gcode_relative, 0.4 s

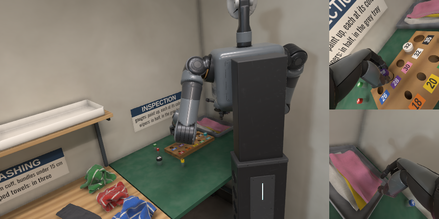R 512 6 113, 10 6 -99, 82 -56 5, 11, tips 17 27 124, 25 66 125, 6 43 74, -13 40 67. L 355 333 65, 1 3 -100, -95 -30 -1, 19, tips 17 -28 123, 25 -63 125, 6 -64 125, -14 -43 56. Base. Camera -1007 341 770, 94 4 -34, -1 -99 -13

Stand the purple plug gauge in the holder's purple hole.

T1 G91 G1 X0.0 Y0.0 Z0.0 A0.0 B0.0 C0.0 S11.7
T2 G91 G1 X0.0 Y0.3 Z-5.5 A0.0 B0.0 C0.0 S4.5
